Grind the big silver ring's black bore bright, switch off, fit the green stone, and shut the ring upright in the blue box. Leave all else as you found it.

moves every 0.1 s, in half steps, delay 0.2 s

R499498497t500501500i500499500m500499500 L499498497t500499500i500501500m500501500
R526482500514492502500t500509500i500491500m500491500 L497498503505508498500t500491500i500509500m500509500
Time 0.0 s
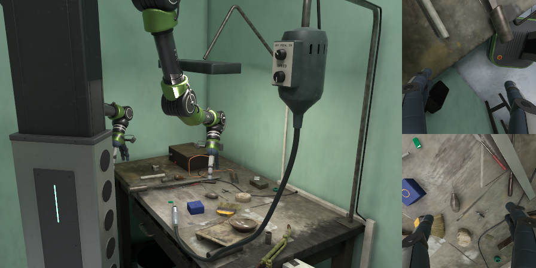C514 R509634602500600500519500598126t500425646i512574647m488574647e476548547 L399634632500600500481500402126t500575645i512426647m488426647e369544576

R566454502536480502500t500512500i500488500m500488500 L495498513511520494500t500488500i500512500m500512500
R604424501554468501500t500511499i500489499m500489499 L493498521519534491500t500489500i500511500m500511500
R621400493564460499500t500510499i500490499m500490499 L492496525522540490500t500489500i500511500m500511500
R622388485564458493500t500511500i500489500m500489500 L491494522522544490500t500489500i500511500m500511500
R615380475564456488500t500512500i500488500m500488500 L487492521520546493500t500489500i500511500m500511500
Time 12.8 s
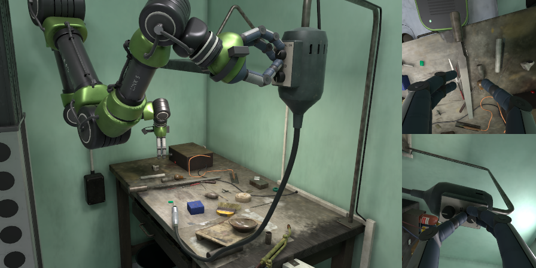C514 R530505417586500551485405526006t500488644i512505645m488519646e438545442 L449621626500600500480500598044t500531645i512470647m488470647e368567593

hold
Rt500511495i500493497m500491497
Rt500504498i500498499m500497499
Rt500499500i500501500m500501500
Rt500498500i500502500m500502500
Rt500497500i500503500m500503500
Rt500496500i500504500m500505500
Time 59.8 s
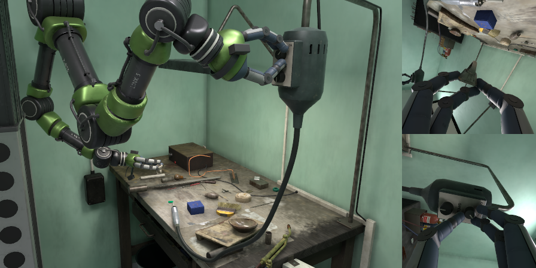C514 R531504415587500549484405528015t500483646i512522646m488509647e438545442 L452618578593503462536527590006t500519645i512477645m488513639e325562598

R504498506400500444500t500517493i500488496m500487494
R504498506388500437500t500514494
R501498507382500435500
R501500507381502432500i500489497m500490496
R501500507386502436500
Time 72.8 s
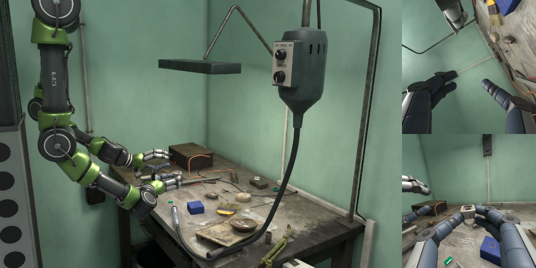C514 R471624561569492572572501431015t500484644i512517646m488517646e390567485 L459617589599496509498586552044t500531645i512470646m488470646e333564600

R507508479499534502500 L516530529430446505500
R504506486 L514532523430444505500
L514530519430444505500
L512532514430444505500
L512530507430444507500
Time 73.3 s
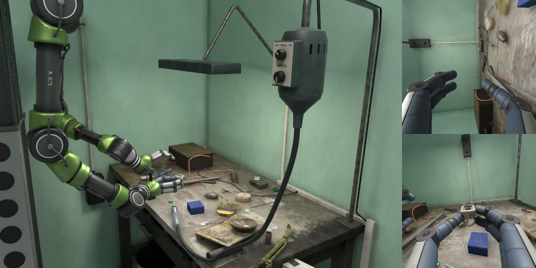C514 R473626556585494553553501415015t500484644i512517646m488517646e385566481 L463624597589513544485599502044t500531645i512470646m488470646e340566597

L513530501431446508500
L512530497431446508500
L512530492431446508500
L513528486431444508500
L510528482431444510500
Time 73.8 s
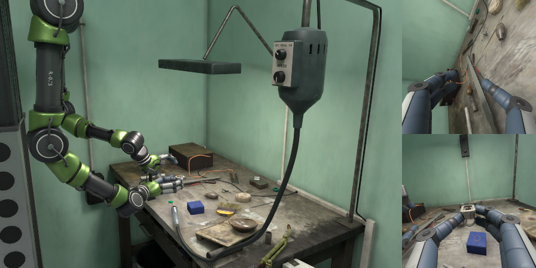C514 R474626556585494552552501415015t500484644i512517646m488517646e385566480 L465632599564545562492584447044t500531645i512470646m488470646e351567593

L510528476430444511500
L507528473431446514500
L505528467431446514500
Rt500529485i500473487m500474487 L502528464432446517500
L498530460431446519500
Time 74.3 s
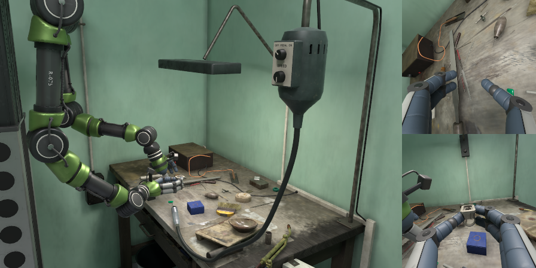C514 R474626556585494552552501415015t500484644i512517646m488517646e385566480 L467639594537577552515550415044t500531645i512470646m488470646e361568591

L495530456432446521500
L490530452433448526500
L487530449434448528500
L487524455444458524500
L490514472465472516500
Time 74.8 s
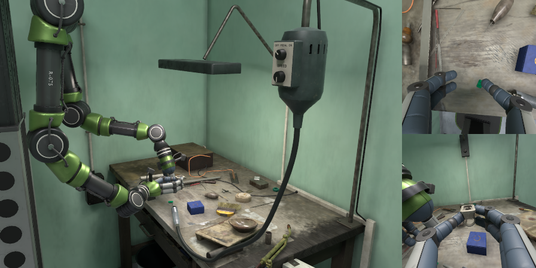C514 R474626556585494552552501415015t500484644i512517646m488517646e385566480 L466646585510598519544513411044t500531645i512470646m488470646e369567591

L493506486
hold
hold
hold
L495506502t500496500i500504500m500503500
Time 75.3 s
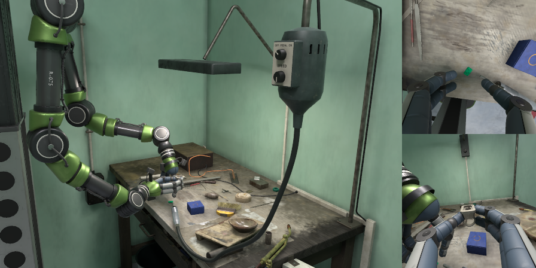C514 R474626556585494552552501415015t500484644i512517646m488517646e385566480 L464648580500600500557500418044t500531645i512470646m488470646e371567592

L494512504t500489500i500512500m500511500
L494520504t500489500i500512500
L495524502t500497500i500502500m500502500
L497526501500498500500t500487496i500510497m500510498
L497526501t500498500i500502500m500501500
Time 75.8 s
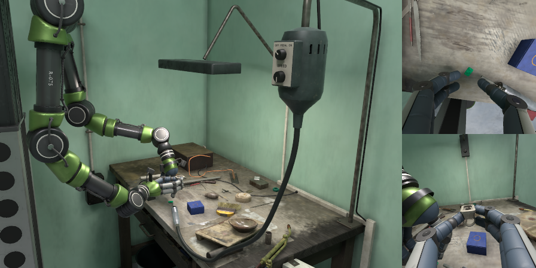C514 R474626556585494552552501415015t500484644i512517646m488517646e385566480 L463650581500600500557500418025t500521645i512480647m488479646e372567592

L497526501t500488496i500511497m500510497
L498524499t500503502i500499501m500500501
L498522499t500494498i500505499m500506499
Rt500528486i500473486 L498518499t500506503i500496502m500497502
L498514499
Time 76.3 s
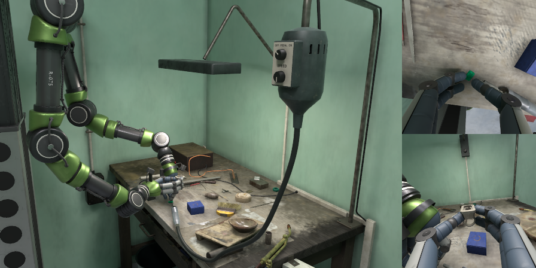C514 R474626556585494552552501415015t500484644i512517646m488517646e385566480 L463656581500600500558500418012t500514644i512486645m488485645e374566592

hold
L498504499
hold
Lt500502500
hold
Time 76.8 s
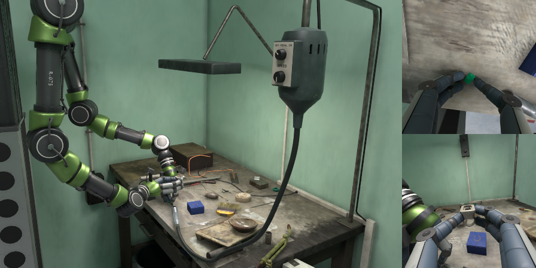C514 R474626556585494552552501415015t500484645i512516646m488516646e385566480 L463658581500600500557500418017t500517645i512483647m488483647e375566592

hold
Lt500502500i500499500
hold
Lt500496500i500505500m500505500
hold
